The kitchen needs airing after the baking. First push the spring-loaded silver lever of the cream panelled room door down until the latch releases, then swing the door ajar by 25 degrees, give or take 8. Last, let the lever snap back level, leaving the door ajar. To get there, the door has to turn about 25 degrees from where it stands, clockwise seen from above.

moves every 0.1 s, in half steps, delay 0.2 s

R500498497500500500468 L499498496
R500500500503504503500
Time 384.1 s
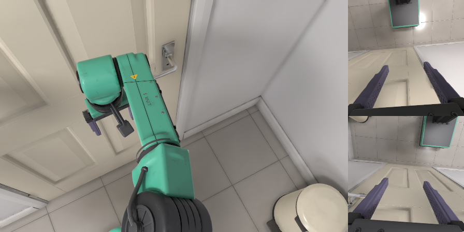C568 R472684320500600500411500455080e502606256 L386668283500600500411500455080e338617226

R501504507506512506500
R504506516510520513500e506502494 L500498497
R507510524511526517500e501496490
R509512525514528520500e503496489
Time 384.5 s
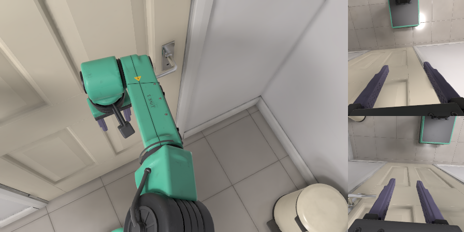C568 R472685322497600503408498460048e502606256 L386668283500600500411500455080e338617226

R510512527513528521500e508502489
R509512528513528524500e518514490
R512514528512526525500e527524493
R512514528512524528500e532530493
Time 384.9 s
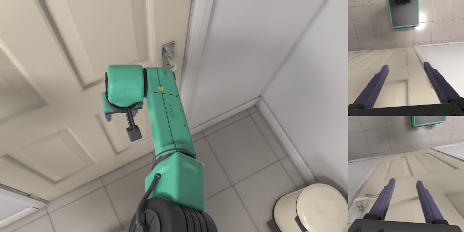C568 R475687328483598514403487479048e503606253 L386668283500600500411500455080e338617226

R512514528510522530500e527528496
R512516525509522531500e521524498
R514516525507520530500e518524501
R514514525506518531500e520530503
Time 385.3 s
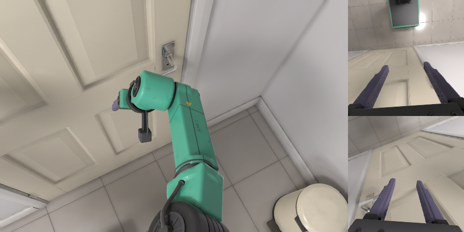C568 R477691335467591525406467494048e509612252 L386668283500600500411500455080e338617226

R516514527505518532500e525542503
R517516525503518534500e530552504
R519516524503516534500
R520516522503514534500
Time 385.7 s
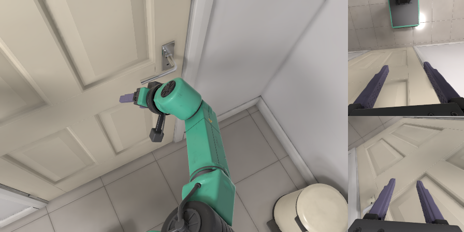C568 R481695341450580533416446505048e514618252 L386668283500600500411500455080e338617226

R521516521503514534500
R521516521502516535500
R521516521502516535500
R524516521500516534500
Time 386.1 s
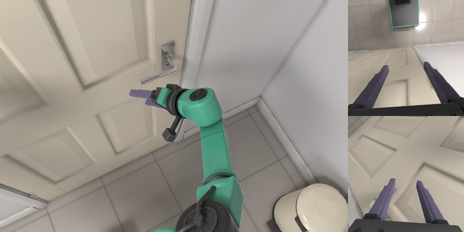C568 R486699346435565540434426512048e519630253 L386668283500600500411500455080e338617226

R526516520502516533500
R526516520503518534500
R527518518505520532500
R530516518505520532500
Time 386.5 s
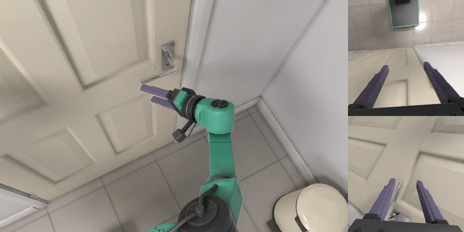C568 R491703351426547549456412518048e520640257 L386668283500600500411500455080e337617226

R531516517505522530500
R527514515506522525500
R523512511506520520500
R514506506504512513500
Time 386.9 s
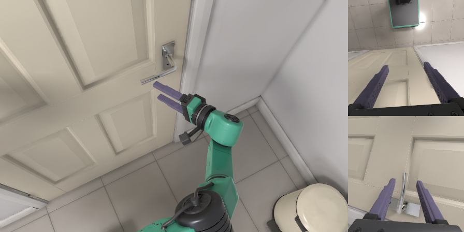C568 R498706355426527561481404520048e519648260 L386668283500600500411500455080e337617226

hold
hold
R499498496500502500500
hold
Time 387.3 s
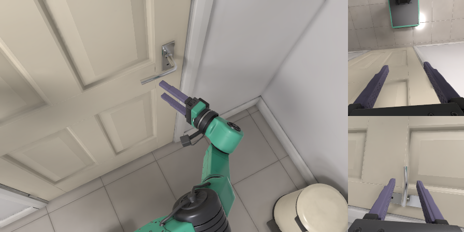C568 R500708357428520567490402519048e518652262 L386668283500600500411500455080e337617226

R494500503500500500492
R473506524
R454512544
R447516551
